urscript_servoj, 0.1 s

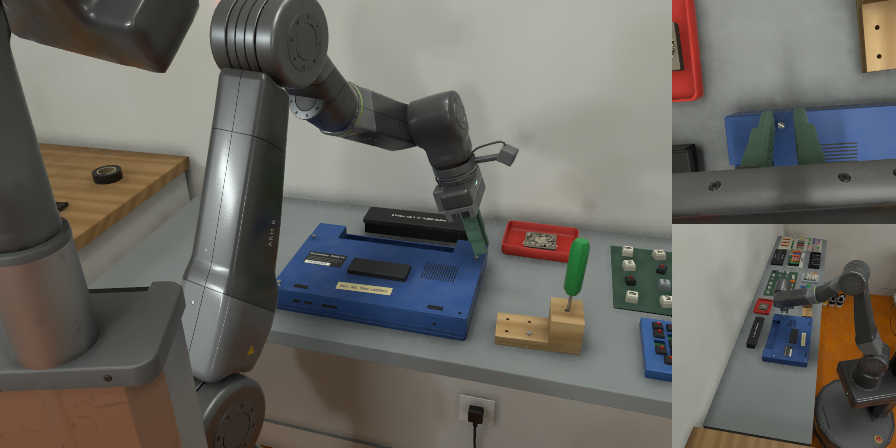R joints 33 34 82 -21 61 85, 430 -399 898, -11 -31 -95, -95 32 0, 17. Torso joints 326. Base. Camera -486 -192 1438, 88 3 -47, 0 -100 -5
servoj([0.5792, 0.5876, 1.4364, -0.3716, 1.0627, 1.4911])
rq_move(215)
set_torso([0.326])
set_base([0.000, 0.000, 0.0000])

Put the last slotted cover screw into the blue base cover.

servoj([0.6341, 0.5307, 1.4880, -0.3671, 1.0456, 1.4183])
set_base([0.000, 0.000, -0.0003])
